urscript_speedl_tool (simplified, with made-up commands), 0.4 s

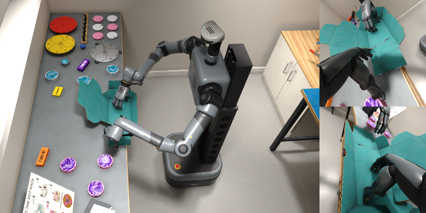R -159 1540 1215, -1 100 0, -52 -1 -86, 57, tips 16 9 123, 27 81 124, 6 82 124, -16 84 121. L -187 1494 911, -5 99 -10, 33 -8 -94, 96, tips 17 19 119, 30 -112 120, 6 -113 121, -19 -113 118. Base. Camera 2408, 4 79 62, 100 -5 0

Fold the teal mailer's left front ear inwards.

right: speedl(in_tool([0.000, 0.000, 0.000, 0.00, 0.00, 0.00]), a=5)
right: rq_move(109)
right: set_thumb([0.000, 0.000, 0.000])
right: set_index([0.000, 0.000, 0.000])
right: set_middle([0.000, 0.000, 0.000])
right: set_ring([0.000, 0.000, 0.000])
left: speedl(in_tool([0.200, 0.087, 0.042, 0.12, -0.31, 0.25]), a=5)
left: rq_move(0)
left: set_thumb([0.000, 0.000, 0.000])
left: set_index([0.000, 0.000, 0.000])
left: set_middle([0.000, 0.000, 0.000])
left: set_ring([0.000, 0.000, 0.000])
set_base([0.000, 0.000, 0.000])
